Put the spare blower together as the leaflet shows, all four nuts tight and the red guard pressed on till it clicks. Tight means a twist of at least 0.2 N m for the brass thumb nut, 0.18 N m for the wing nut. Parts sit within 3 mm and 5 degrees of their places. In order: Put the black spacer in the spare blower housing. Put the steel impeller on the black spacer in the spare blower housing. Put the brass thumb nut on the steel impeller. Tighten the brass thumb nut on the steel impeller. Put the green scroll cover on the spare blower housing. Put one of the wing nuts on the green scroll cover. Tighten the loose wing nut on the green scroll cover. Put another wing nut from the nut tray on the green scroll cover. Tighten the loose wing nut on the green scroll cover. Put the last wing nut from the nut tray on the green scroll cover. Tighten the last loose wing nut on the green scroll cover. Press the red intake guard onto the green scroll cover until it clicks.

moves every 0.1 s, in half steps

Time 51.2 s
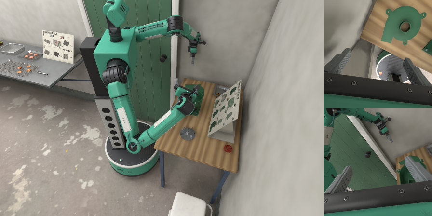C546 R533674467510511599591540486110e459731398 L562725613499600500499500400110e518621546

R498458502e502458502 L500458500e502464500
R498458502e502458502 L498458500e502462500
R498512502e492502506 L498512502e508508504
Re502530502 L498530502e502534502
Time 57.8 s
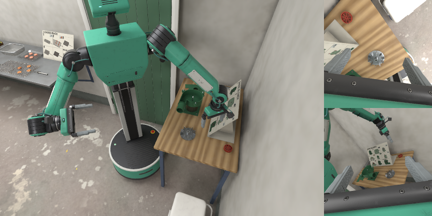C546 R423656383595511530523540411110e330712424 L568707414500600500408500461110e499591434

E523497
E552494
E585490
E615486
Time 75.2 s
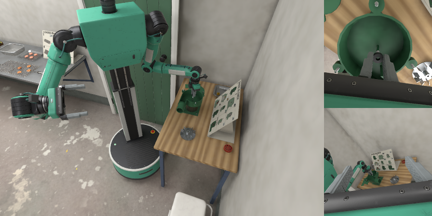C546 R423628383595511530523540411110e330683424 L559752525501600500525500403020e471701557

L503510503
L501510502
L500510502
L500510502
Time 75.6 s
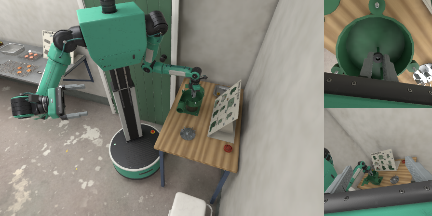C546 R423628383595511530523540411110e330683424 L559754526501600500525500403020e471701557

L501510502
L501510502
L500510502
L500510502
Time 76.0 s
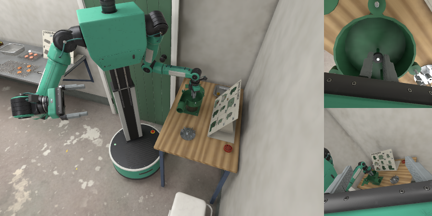C546 R423628383595511530523540411110e330683424 L559756526501600500525500403020e471702557

L501512502
L501512502
L501510502
L501510502
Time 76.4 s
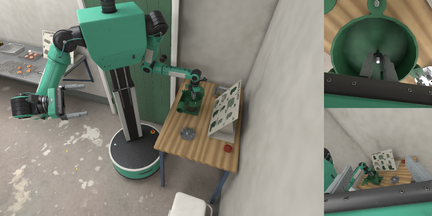C546 R423628383595511530523540411110e330683424 L559759526501600500525500403020e471702556

L501510502
L501510502
L501510502
L501512502
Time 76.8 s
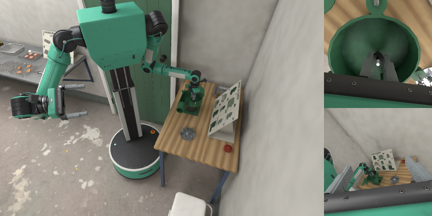C546 R423628383595511530523540411110e330683424 L559761526501600500525500403020e471702556

L501512502
L501510502
L501510502
L501512502
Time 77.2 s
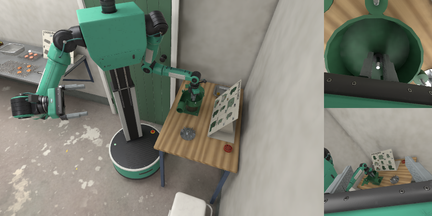C546 R423628383595511530523540411110e330683424 L560764526501600500525500403020e471702556

L501512502
L501510502
L501510502
L501508502
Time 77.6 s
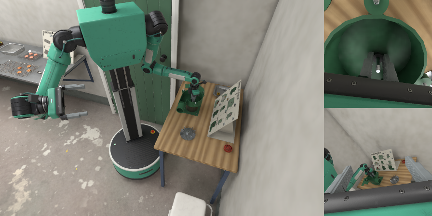C546 R423628383595511530523540411110e330683424 L560766526501600500525500403020e471702555

hold
L501502502
hold
hold
L501500502
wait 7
L501500502500500500515
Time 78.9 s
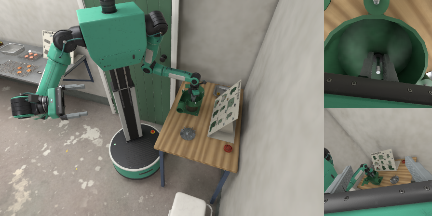C546 R423628383595511530523540411110e330683424 L560766526501600500525500403020e471702555

hold
L502502500
L500502500
L498494501
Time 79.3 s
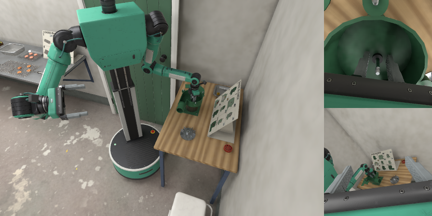C546 R423628383595511530523540411110e330683424 L560767526501600500525500403035e471702555

L498466501
L500440502
L500422500500508498500
L499422494499520494500
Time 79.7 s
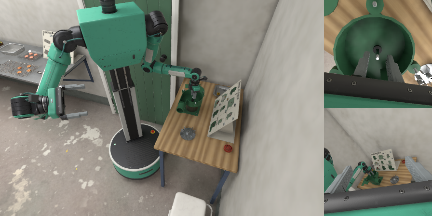C546 R423628383595511530523540411110e330683424 L559756525502600501523500403035e471701557

L498432475499544487500
L496448456499564479500
L496464448501570471500
L496476446501570467500
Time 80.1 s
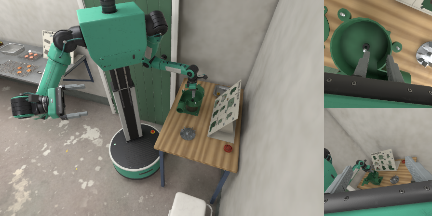C546 R423628383595511530523540411110e330683424 L559744515518598497476501403035e471697567

L496484446504566464500
L498488446507564461500
L498494448510562459500
L497498450514562458500
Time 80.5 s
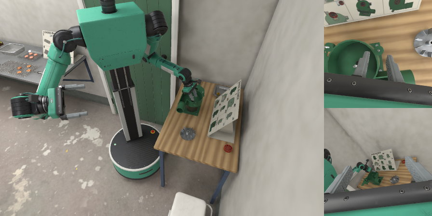C546 R423628383595511530523540411110e330683424 L558742504542590489436520426035e470692576

L497502452518562457500
L495504452525560456500
L495508450532560458500
L494512447540562462500
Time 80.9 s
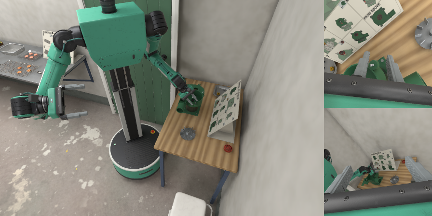C546 R423628383595511530523540411110e330683424 L557743494560579483423550461035e474689581

L492520445549564466500
L490524446556564472500
L488530448562566480500
L487534450566564489500
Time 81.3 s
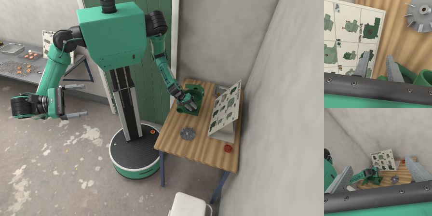C546 R423628383595511530523540411110e330683424 L554749481567573484434568531035e490692578

L485536449567564495500
L485540449567564501500
L485544451567564503500
L483546449565566503500
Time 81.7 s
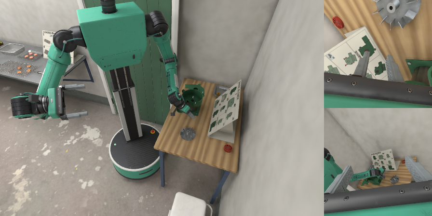C546 R423628383595511530523540411110e330683424 L551758470561579492463538585035e512697567

L484546447560566500500
L486544445554564496500
L488536454543550494500
L491524467526534494500
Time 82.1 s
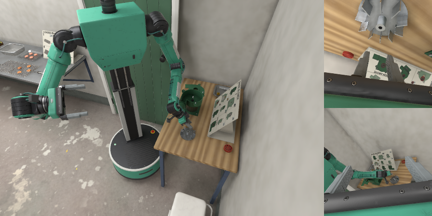C546 R423628383595511530523540411110e330683424 L549766460561579496499505600035e524700551

L493510484511518498500
L499502496504506501500
L500498502
hold
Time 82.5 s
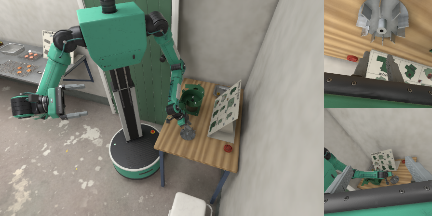C546 R423628384595511530523540411110e330683424 L549768458562579496507499600035e526700548

L500504502498502500500
L498522500498512500500
L498540500500524500500
L498550500500534500500
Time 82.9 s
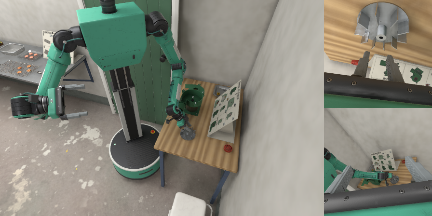C546 R423628383595511530523540411110e330683424 L548774457561579488519500598035e527699549

L496550501498536500500
L498544501498522500500
L498536501500508502500
L498530500
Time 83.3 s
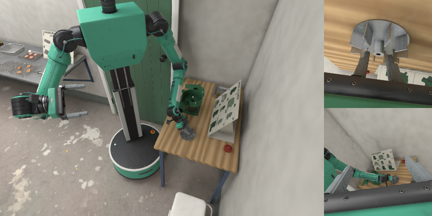C546 R423628384595511530523540411110e330683424 L548783457558579480533500595035e530698550

L500524500
L500512500
L500502502
hold
hold
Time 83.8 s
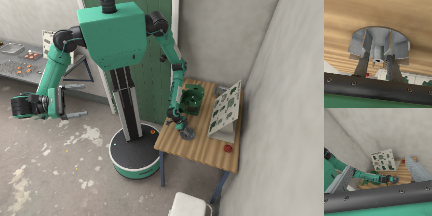C546 R423628383595511530523540411110e330683424 L548786457558579480533500595035e529699549

L500498502500502500465
hold
hold
hold
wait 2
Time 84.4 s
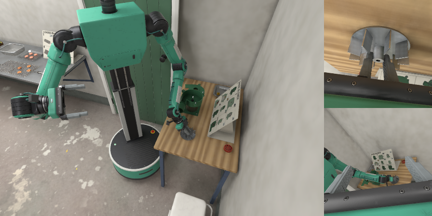C546 R423628383595511530523540411110e330683424 L548786457558579479534500594021e529699549

L501494502498498500500
L501476502498494501500
L501452504500490502500
L502424509496482499500e495496519
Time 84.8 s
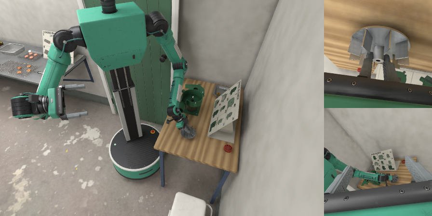C546 R423628383595511530523540411110e330683424 L548779458558579482528501596021e530698550

L504402517493472496500
L510388529486466489500
L515382541480464481500
L520386556473462473500
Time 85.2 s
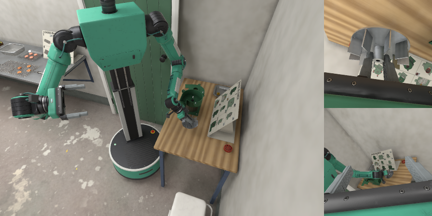C546 R423628383595511530523540411110e330684424 L550755464569571488505512599021e527696558

L523394569471462473500
L523410586475460482500
L524426600481460493500
L523448604488460506500
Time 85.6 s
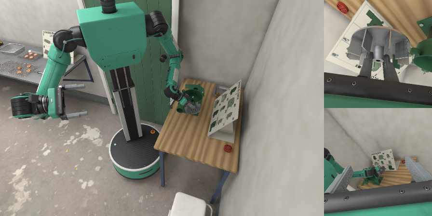C546 R423628383595511530523540411110e330684424 L555737482577563498479528594021e523690572

L519468601496458516500
L513482593503460523500
R500498502 L511492587506462526500
L509498584510464527500
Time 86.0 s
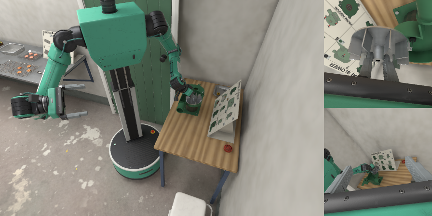C546 R423628383595511530523540411110e330683424 L557734499565574517453522585021e519685582

L509506584513464526500
L510514589513464524500
L512526591514462520500e466500513
L511544587512464511500
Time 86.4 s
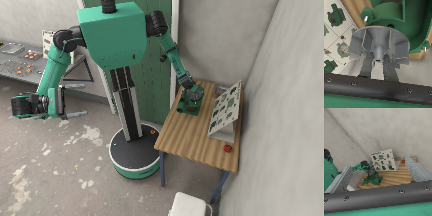C546 R423628384595511530523540411110e330683424 L560738519542581541427504568021e513684586

L507556574511468505500
L505550548508476500500
L503536523504486499500
L500520508
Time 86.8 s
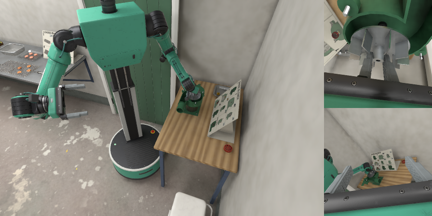C546 R423628383595511530523540411110e330683424 L561748528535579551417500556021e509686585

hold
hold
hold
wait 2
L498502500
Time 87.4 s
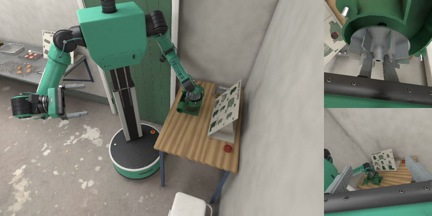C546 R423628384595511530523540411110e330683424 L561748528535579551417500556021e508686585

L498506500499500498500
L498508500
L498510501
L498510501
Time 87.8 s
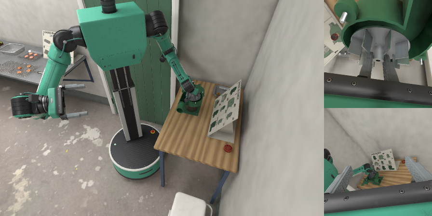C546 R423628384595511530523540411110e330683424 L561751528536579550417501556021e508686584

L500510500
L500508500
L500508502
L500508502
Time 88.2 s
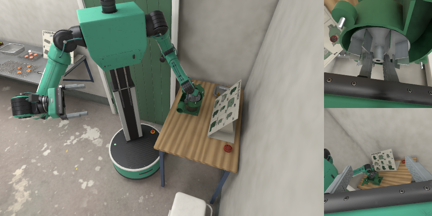C546 R423628383595511530523540411110e330683424 L561752528535579550417501556021e508687584

L500510502
L498510500
L500498502
hold
